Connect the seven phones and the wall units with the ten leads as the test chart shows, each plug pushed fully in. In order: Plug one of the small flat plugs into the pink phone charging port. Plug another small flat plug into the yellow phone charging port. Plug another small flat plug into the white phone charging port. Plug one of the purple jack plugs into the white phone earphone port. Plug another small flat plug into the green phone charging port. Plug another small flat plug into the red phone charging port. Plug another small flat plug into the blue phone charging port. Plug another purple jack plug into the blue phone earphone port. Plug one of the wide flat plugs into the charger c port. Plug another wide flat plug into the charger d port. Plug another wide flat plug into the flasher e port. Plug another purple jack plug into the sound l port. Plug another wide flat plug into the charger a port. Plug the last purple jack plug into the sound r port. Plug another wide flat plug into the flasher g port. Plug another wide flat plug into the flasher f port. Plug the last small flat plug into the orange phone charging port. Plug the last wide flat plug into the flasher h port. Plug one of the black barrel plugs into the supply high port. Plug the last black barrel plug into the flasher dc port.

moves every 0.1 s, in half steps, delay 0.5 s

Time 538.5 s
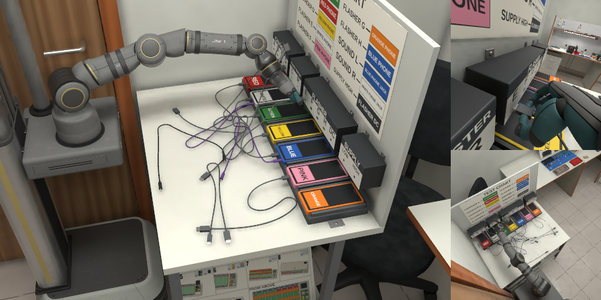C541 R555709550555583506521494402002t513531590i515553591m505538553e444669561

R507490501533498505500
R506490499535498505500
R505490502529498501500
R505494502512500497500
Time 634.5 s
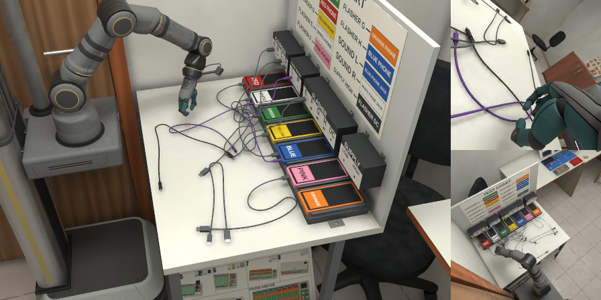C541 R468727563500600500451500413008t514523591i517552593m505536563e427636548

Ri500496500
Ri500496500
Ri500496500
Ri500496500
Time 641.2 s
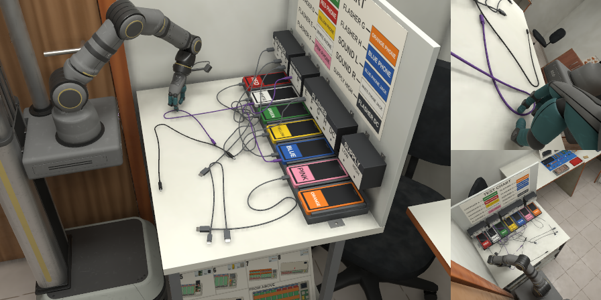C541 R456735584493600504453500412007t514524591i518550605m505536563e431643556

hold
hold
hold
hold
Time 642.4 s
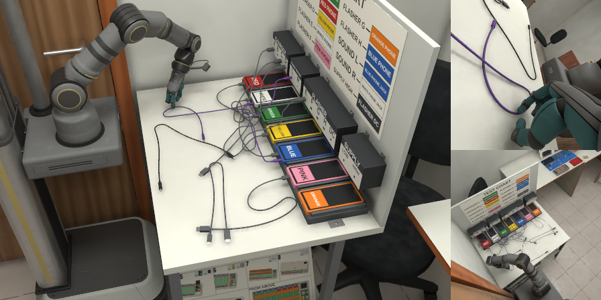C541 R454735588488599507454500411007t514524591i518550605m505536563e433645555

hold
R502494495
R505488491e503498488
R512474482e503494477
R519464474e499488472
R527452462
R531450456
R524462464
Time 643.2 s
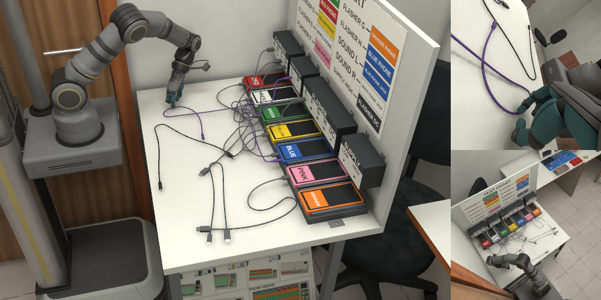C541 R454735588488599507455500411007t514524591i518550605m505536563e433645555

hold
R506494493
hold
hold
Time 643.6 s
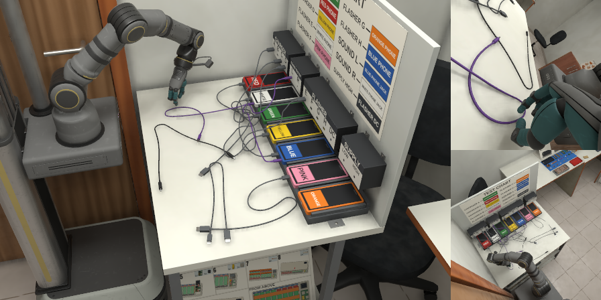C541 R458727582488599507454501411007t514524591i518550605m505536563e432642550

hold
hold
R499496498500502500500i500503501
R503480492496512495500i496522497
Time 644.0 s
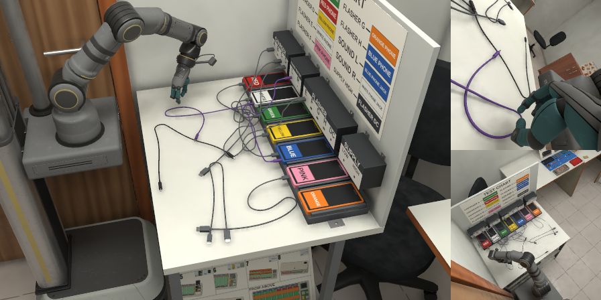C541 R459725580488599507454500411007t514524591i518550605m505536563e431640548

R506462484493524488500i495519486
R513446475487538480500i496512486
R516438467483548475500i498501490
R520440461478554475500i500493497
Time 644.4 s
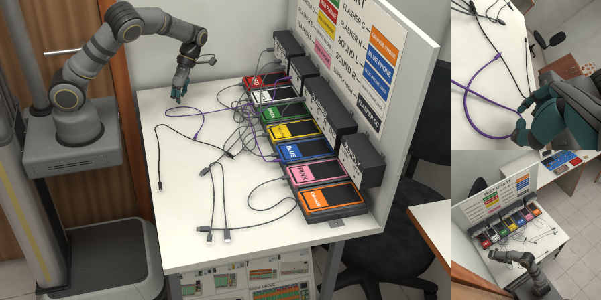C541 R459725580488599507454500411008t514524591i518551605m505536563e431640548

R521450458475558476500i501489500
R523466457472558480500t500501499i500500499
R525482457470558480500t500505498i500499499m500500498
R527500456469556483500t501500500i500496500m499500500
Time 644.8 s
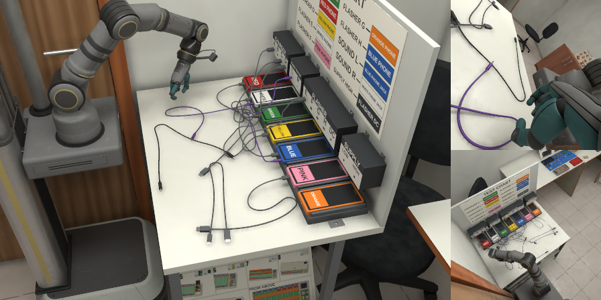C541 R461718577496600503441500419016t514523591i513567593m505536563e428638547

R529514455468556486500t500497500i501495500m500500499
R529534457467556488500t500501499i501492498m500500498
R528550458466556491500t499499500i500498500m500500501
R528574460466552493500t500501500i500498500m500500501
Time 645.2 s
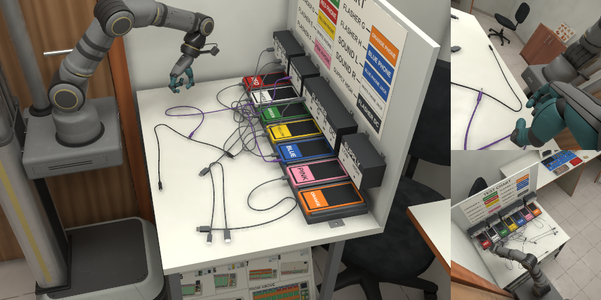C541 R465710569509599486417500444012t514524590i514561591m505536562e425635546

R526590460472544495500t500498501i500501501
R521592467481528497500t500499501e550568494
R515580474e538554486
R508550483
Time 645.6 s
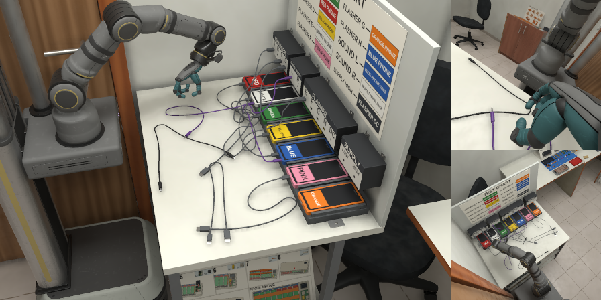C541 R470715560507592461402499480008t514525589i515554590m505536561e432642547

R503524492
hold
hold
hold
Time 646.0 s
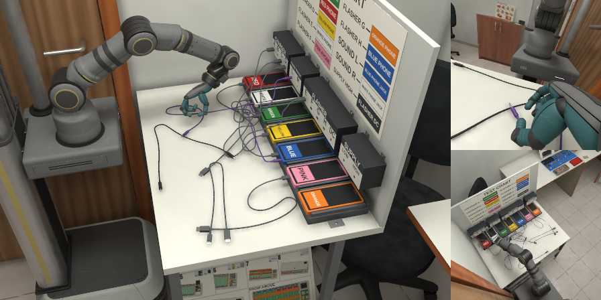C541 R474730553500586448400500500010t514524591i515555591m505536562e441653547

hold
hold
hold
hold
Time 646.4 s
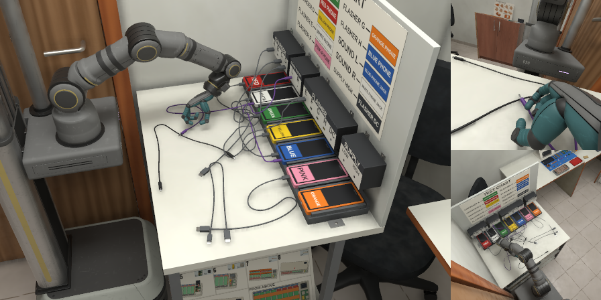C541 R474733553500586448400500500010t514523591i515555591m505536562e442655546

hold
hold
hold
hold
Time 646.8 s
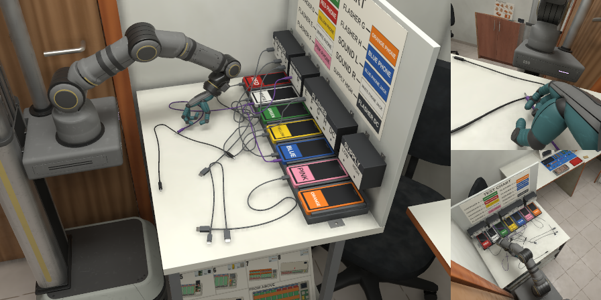C541 R474733553500586448400500500010t514523591i515555591m505536562e442655546

hold
hold
hold
hold
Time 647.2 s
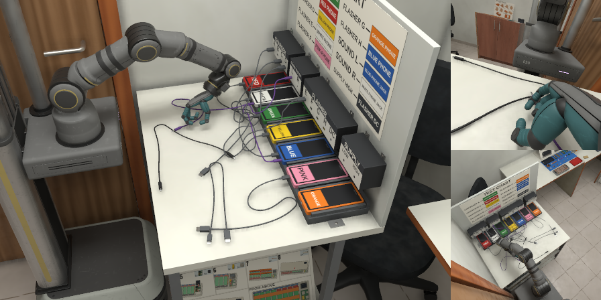C541 R474733553500586448400500500010t514523591i515555591m505536562e442655546

hold
hold
hold
hold
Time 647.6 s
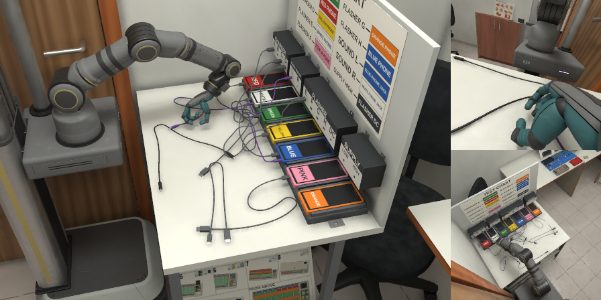C541 R474733553500586448400500500010t514523591i515555591m505536562e442655546

hold
hold
hold
hold
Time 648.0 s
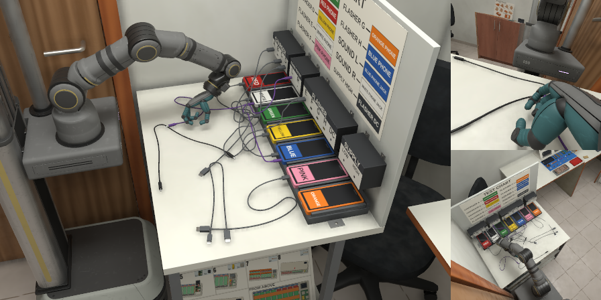C541 R474733553500586448400500500010t514523591i515555591m505536562e442655546

hold
hold
hold
hold
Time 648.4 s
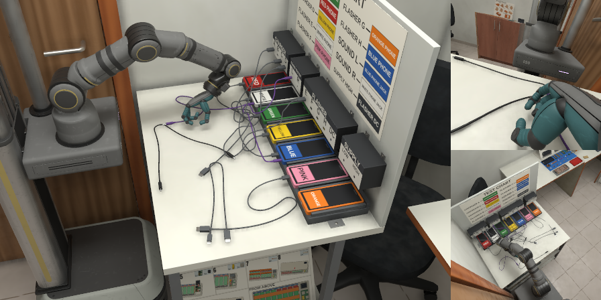C541 R474733553500586448400500500010t514523591i515555591m505536562e442655546

hold
hold
hold
hold
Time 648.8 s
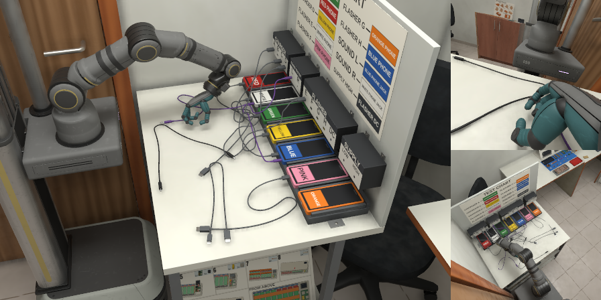C541 R474733553500586448400500500010t514523591i515555591m505536562e442655546

hold
hold
hold
hold
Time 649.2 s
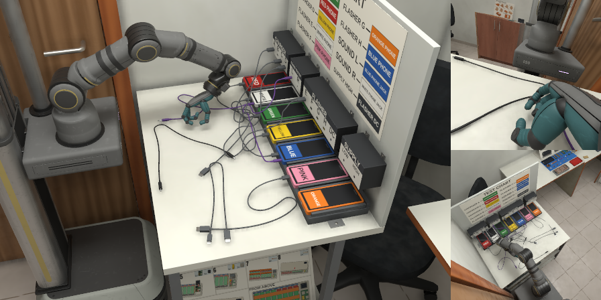C541 R474733553500586448400500500010t514523591i515555591m505536562e442655546

hold
hold
hold
hold
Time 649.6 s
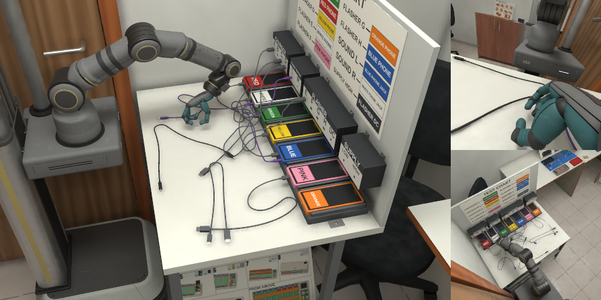C541 R474733553500586448400500500010t514523591i515555591m505536562e442655546

hold
hold
hold
hold
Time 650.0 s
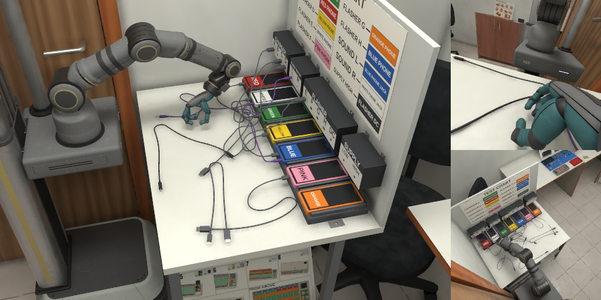C541 R474733553500586448400500500010t514523591i515555591m505536562e442655546

hold
hold
hold
hold
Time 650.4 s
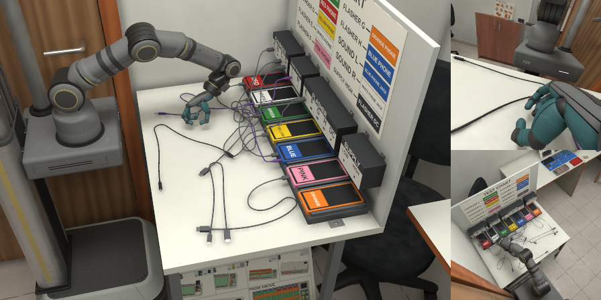C541 R474733553500586448400500500010t514523591i515555591m505536562e442655546

hold
hold
hold
hold
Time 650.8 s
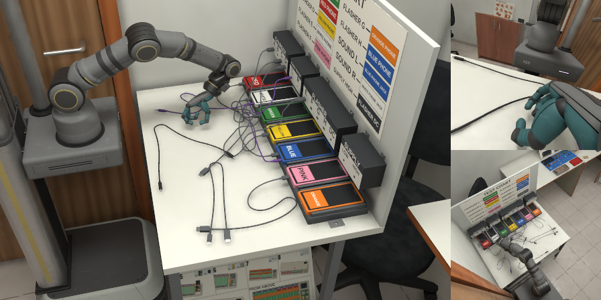C541 R474733553500586448400500500010t514523591i515555591m505536562e442655546

hold
hold
hold
hold
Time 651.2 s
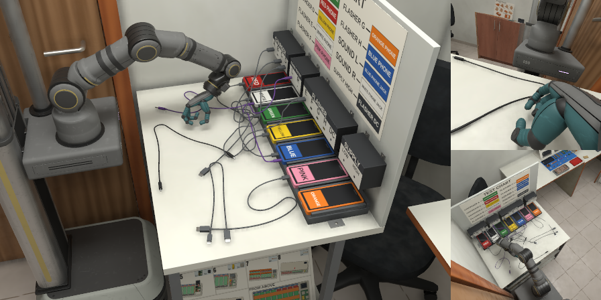C541 R474733553500586448400500500010t514523591i515555591m505536562e442655546

hold
hold
hold
hold
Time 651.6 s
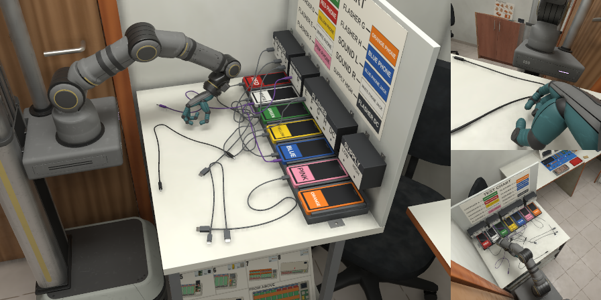C541 R474733553500586448400500500010t514523591i515555591m505536562e442655546

hold
hold
hold
hold
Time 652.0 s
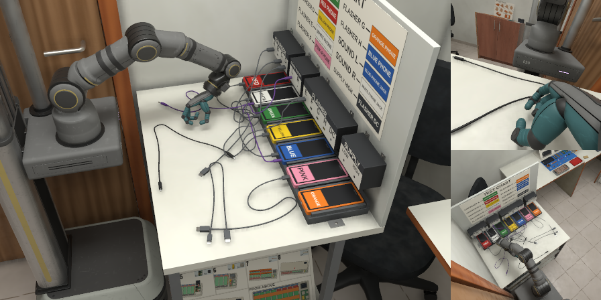C541 R474733553500586448400500500010t514523591i515555591m505536562e442655546

hold
hold
hold
hold
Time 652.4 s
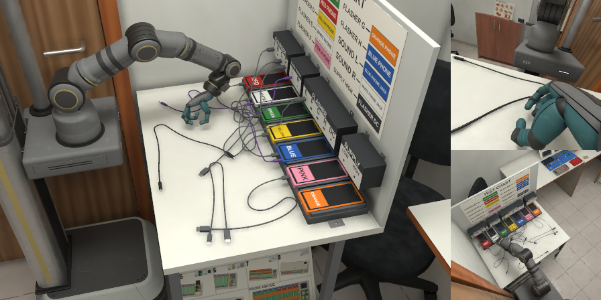C541 R474733553500586448400500500010t514523591i515555591m505536562e442655546

hold
hold
hold
hold
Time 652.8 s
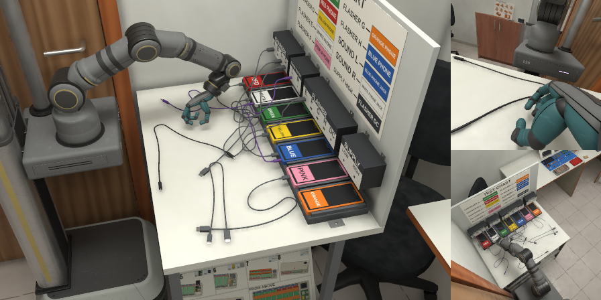C541 R474733553500586448400500500010t514523591i515555591m505536562e442655546

hold
hold
hold
hold
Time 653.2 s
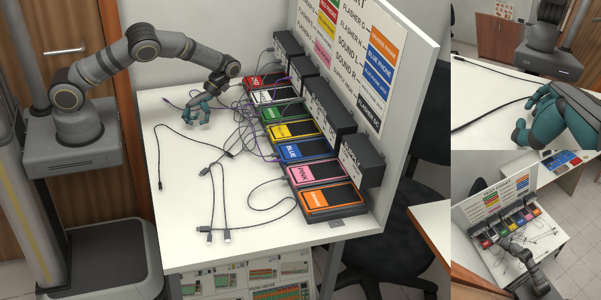C541 R474733553500586448400500500010t514523591i515555591m505536562e442655546

hold
hold
hold
hold
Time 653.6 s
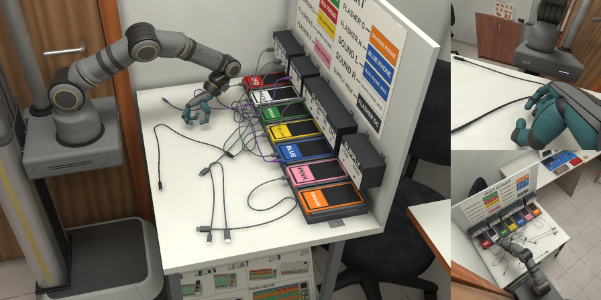C541 R474733553500586448400500500010t514523591i515555591m505536562e442655546

hold
hold
hold
hold
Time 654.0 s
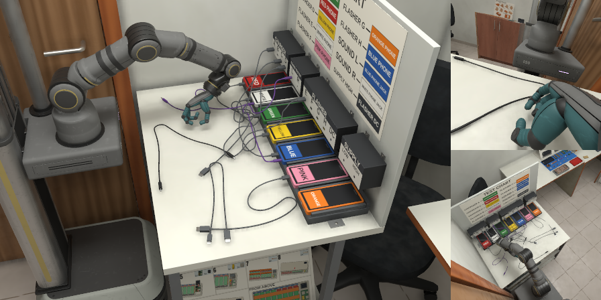C541 R474733553500586448400500500010t514523591i515555591m505536562e442655546

R500460500
R500422500
R500392500
R499386498
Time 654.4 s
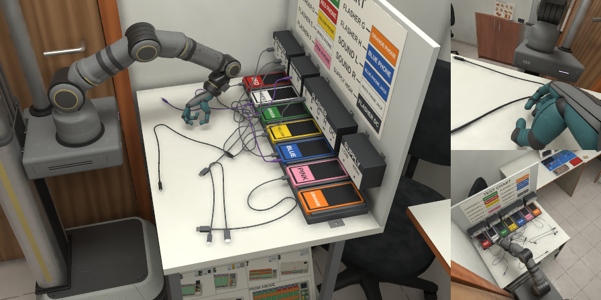C541 R474733553500586448400500500010t514523591i515555591m505536562e442655546

R501386497
R501392497
R499424498
hold
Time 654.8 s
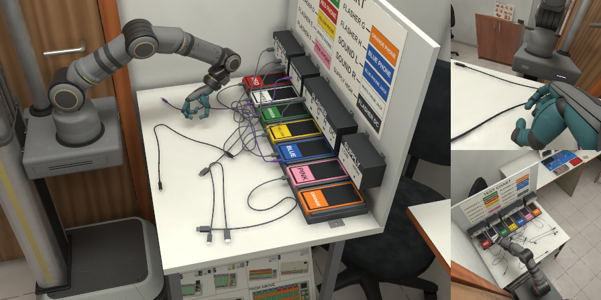C541 R474725553500586449400500500010t514523591i515555591m505536562e440652546

hold
R502498499
hold
hold
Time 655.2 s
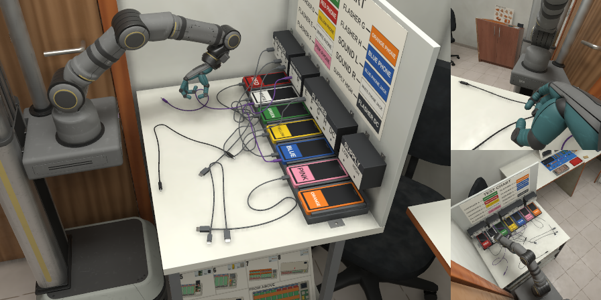C541 R474704553500586449400500500010t514523591i515555591m505536562e434643545

B500499500
B500490500
B500475500
B500461499
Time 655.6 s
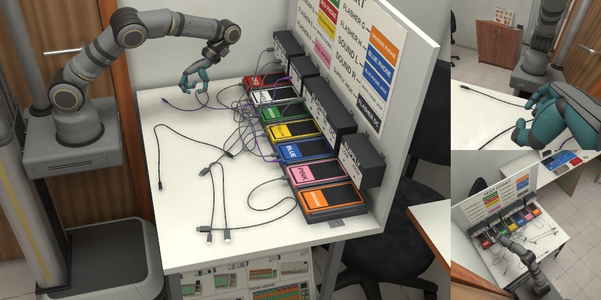C541 R474703553500586449400500500010t514523591i515555591m505536562e434643545

B500454499
B500456500
B500466500
B500483500
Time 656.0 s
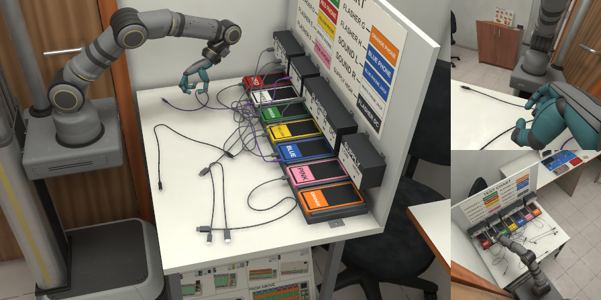C541 R475703551500586448400500500010t514523591i515555591m505536562e434643543

hold
hold
hold
hold
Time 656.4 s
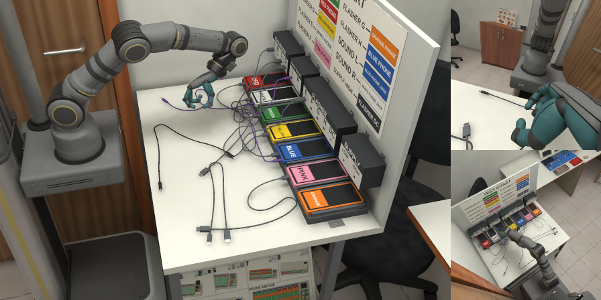C541 R479703531500586449400500500010t514523591i515555591m505536562e438643526

hold
hold
R507508495497490493500
R516514491494480485500
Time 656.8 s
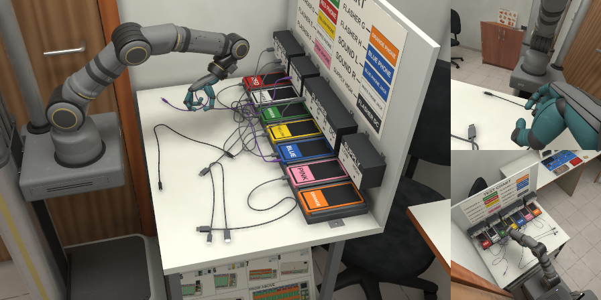C541 R480703530500586448400500500010t514523591i515555591m505536562e439643522

R530516483490466476500
R542512476485454470500
R550508474484444468500
R554506479487440469500
R555506487488438472500
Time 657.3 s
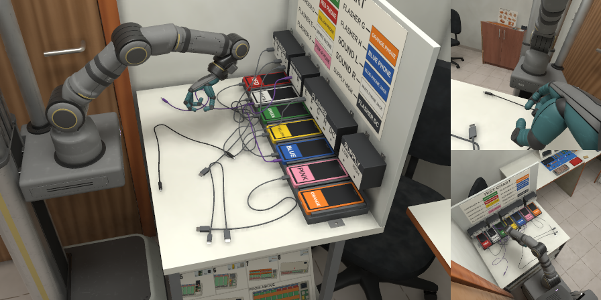C541 R480703529501585448400501499010t514523591i515555591m505536562e439643522

R554506494489436474500
R554504503488436477500
R553504512489434479500
R551504522488434483500
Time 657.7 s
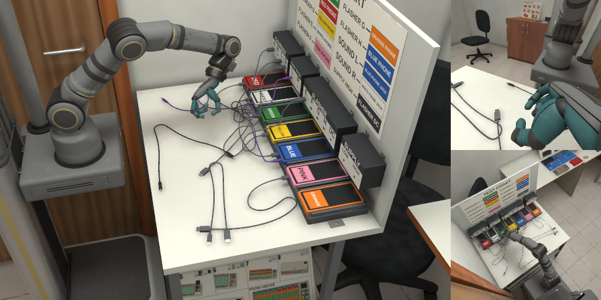C541 R489706525532578446406517470010t514523591i515555591m505536562e435639523

R547504528489434485500
R542504536490432487500
R536504543491432489500
R530504550489432490500
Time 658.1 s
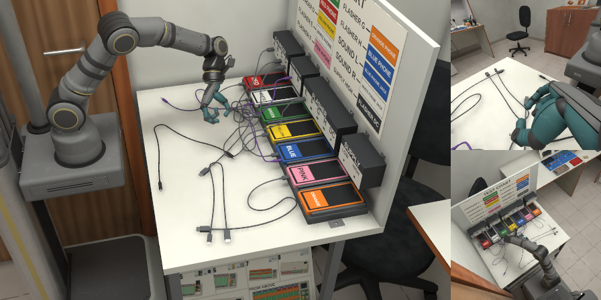C541 R498706524558569456424526440010t514523591i515555591m505536562e431636523

R524504555490432491500
R517504560488432492500
R510504563489432494500
R505504567487432495500
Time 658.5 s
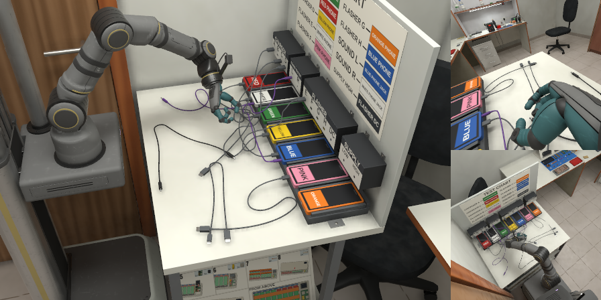C541 R507707530577560479456527414010t514523591i515555591m505536562e428633524

R498504571488432497500
R490504572486432497500
R481504573486434497500
R474504572486434497500
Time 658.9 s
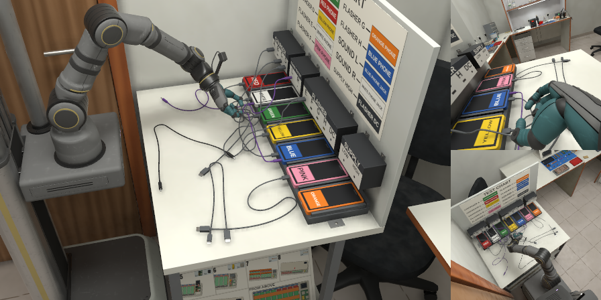C541 R512708540583555508495522403010t514523591i515555591m505536562e424631524

R468504573484434498500
R460504569484434498500
R453504568482434499500
R445506565483434501500
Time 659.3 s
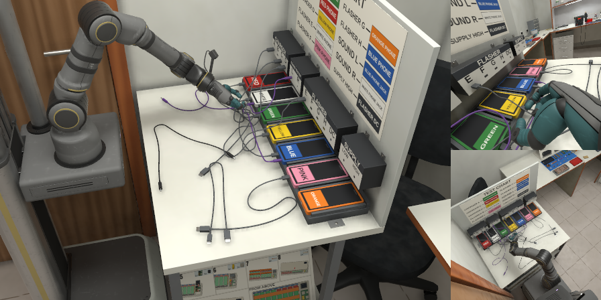C541 R512708553575555537535514407010t514523591i515555591m505536562e421629523

R440506563480434500500
R436506558480434500500
R432506553480434500500
R425508548480434500500
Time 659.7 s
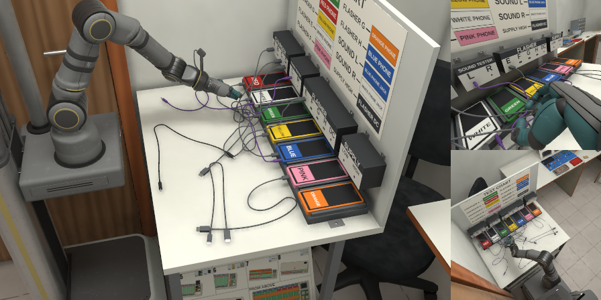C541 R505710569554559560572504431010t514523591i515555591m505536562e417627522

R420508543480434498500
R417510536478434499500
R415510530478434499500
R414512522478436499500e498498464
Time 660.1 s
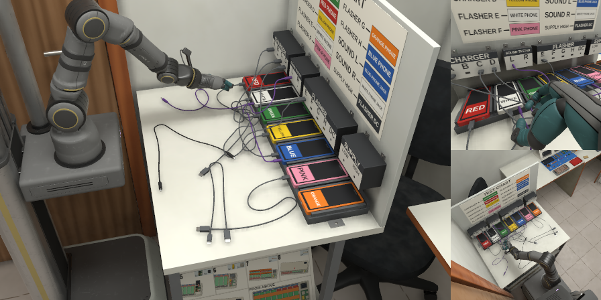C541 R493711580529567568593497464010t514523591i515555591m505536562e413625521

R411516516477436497500
R410520508475436498500
R412526503477436497500
R421540499479442496500
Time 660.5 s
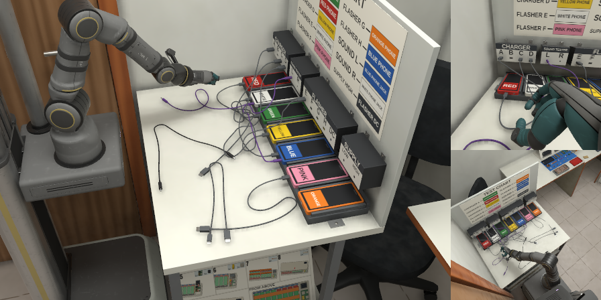C541 R480713587506575566600494498010t514523591i515555591m505536562e411624518

R434560498482450495500
R454576500488466498500
R477576501
R494552501498494501500
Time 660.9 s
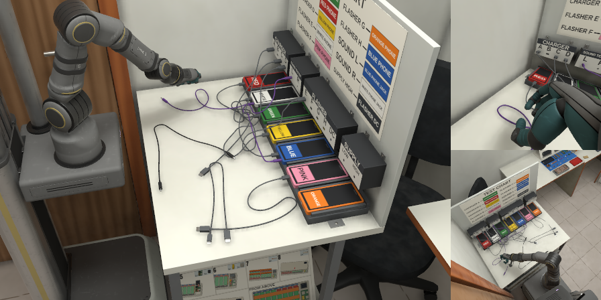C541 R464716589483584552593496537010t514523591i515555591m505536562e411624512

hold
R502506499
R502500499
hold
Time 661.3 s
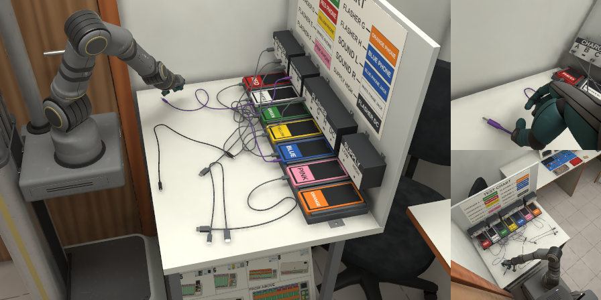C541 R451726589472590535577499563010t514523591i515555591m505536562e419628507

R501500502
R492502512503502503500
R482506523507502506500
R474514531510502509500
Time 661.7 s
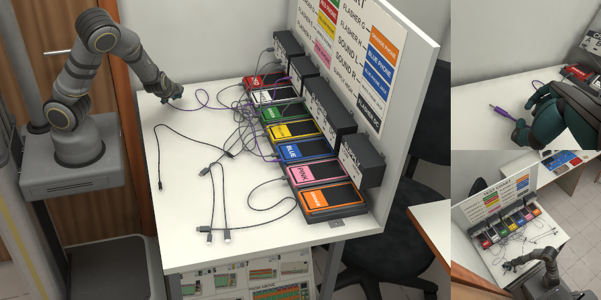C541 R450733589471590533576500566010t514523591i515555591m505536562e422629513

R473520533513502510500
R481526526510502509500
R487526516
R494524507
